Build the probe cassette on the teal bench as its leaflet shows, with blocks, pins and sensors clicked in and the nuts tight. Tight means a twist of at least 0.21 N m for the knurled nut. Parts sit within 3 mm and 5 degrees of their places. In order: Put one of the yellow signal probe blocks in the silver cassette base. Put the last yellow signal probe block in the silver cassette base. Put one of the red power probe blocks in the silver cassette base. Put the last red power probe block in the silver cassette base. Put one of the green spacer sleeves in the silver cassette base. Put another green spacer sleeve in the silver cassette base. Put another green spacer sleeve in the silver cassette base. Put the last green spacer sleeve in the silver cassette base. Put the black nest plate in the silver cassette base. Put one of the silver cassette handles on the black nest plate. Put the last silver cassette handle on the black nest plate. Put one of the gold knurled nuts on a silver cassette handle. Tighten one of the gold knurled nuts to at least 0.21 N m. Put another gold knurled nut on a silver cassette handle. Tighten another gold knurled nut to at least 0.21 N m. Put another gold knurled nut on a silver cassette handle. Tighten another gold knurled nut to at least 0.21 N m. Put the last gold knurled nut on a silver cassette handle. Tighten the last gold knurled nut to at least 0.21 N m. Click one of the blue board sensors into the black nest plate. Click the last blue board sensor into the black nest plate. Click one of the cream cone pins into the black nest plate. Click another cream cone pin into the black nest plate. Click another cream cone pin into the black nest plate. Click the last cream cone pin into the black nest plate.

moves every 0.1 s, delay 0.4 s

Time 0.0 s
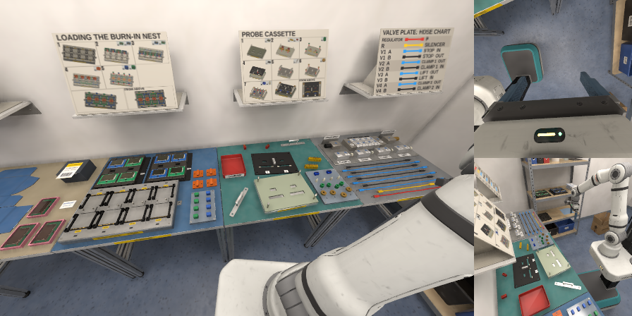C543 R641628299499600500600501495110e567522271

hold
B500500498
B500500492
B501500483
B502500472
B502500461
R500500499 B502500449
B503500438
B504500429
R501500500 B504500420
B503500411
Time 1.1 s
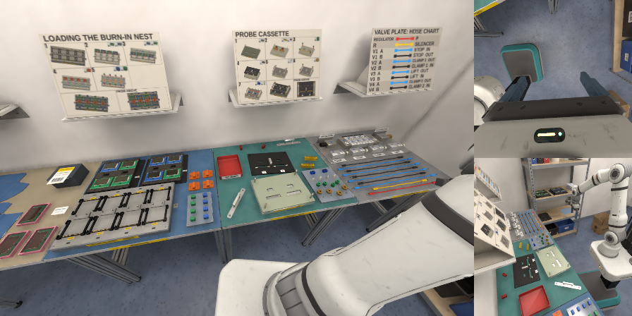C543 R641629299499600500600501495110e568522271

B504499402
R501501500 B505499395
R500501500500501500500 B505500388
B505499384
B506498380
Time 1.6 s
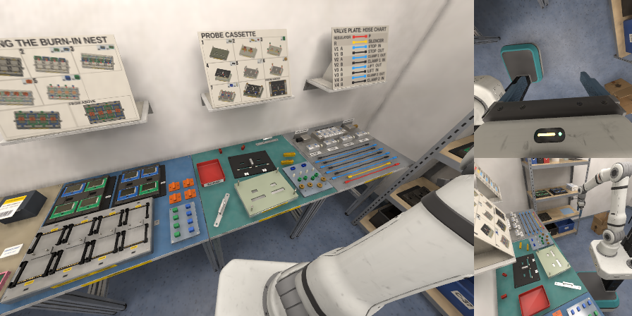C543 R641628298500600500600500495110e568522271

R502500500 B505499376
B505499374
R499499499 B506497373
B506497374
B503500377
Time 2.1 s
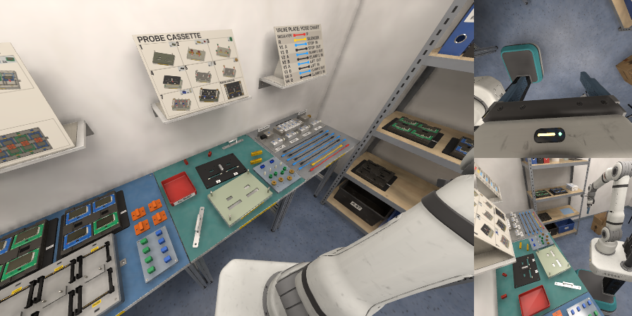C543 R641628298500600500600500494110e568522271

B504497380
B508494391
B504499407
B502501411
B503497417
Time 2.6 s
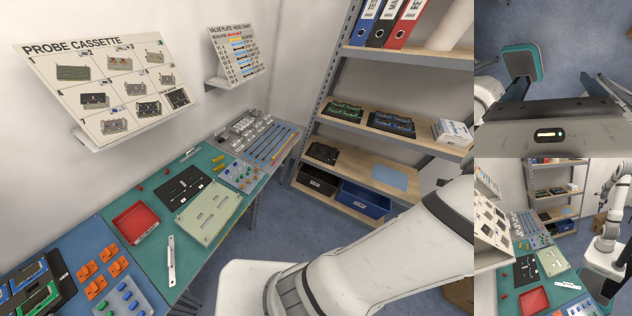C543 R641629298499600499600501494110e567522269

B501498423
B499500429
R495496496 B501496440
B501495447
R501502503 B500497457
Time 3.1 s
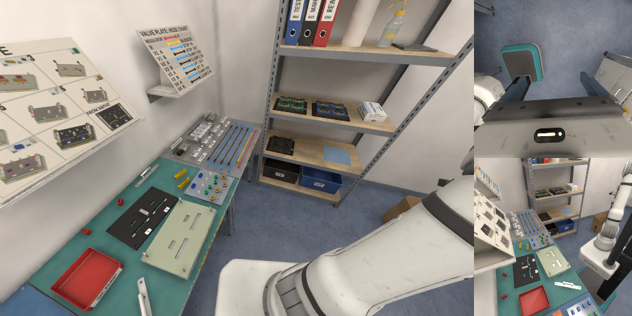C543 R641628298500600500600500494110e567522271

B501497464
R500500501500499500500 B501496475
hold
R498499500 B501497494
B502497504
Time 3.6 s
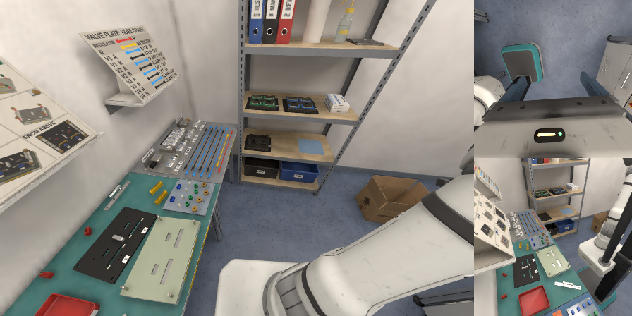C543 R641628299499600500600501494110e568522271

R501501502 B504497516
B506497530
B508497546
R500500502 B509497559
B511497570
